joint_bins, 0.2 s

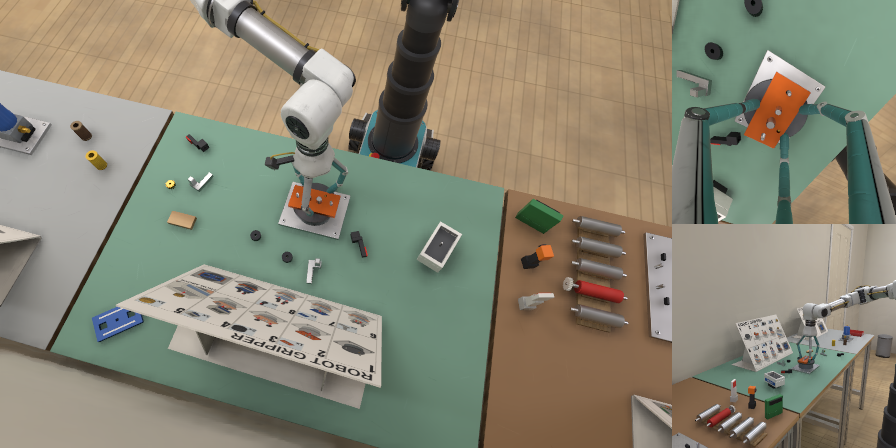R joints 79 41 -99 111 76 -78 -110, 531 -135 61, 0 1 -100, -100 -4 0, 61, tips 0 -47 199, 26 17 198, -28 17 198. Torso joints 413. Base. Camera 924 12 875, -38 -9 -92, -29 96 2

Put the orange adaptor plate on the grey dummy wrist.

128 128 128 128 128 128 128 92 128 113 129 130 137 129 126 137 129 128 128 128 128
